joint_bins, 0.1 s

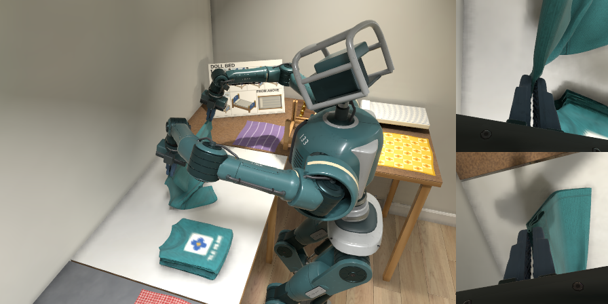R joints 97 51 -92 84 -95 80 -56, 576 -312 973, 27 0 -96, -96 1 -27, 5. L joints 113 19 -117 80 -77 67 -33, 576 90 973, 26 -1 -96, -96 0 -26, 5. Torso joints 356. Base. Camera 67 902 1732, 27 -76 -59, -95 -31 -3

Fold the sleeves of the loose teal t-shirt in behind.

126 126 127 125 127 126 127 16 125 126 128 124 128 127 126 16 128 128 128 128
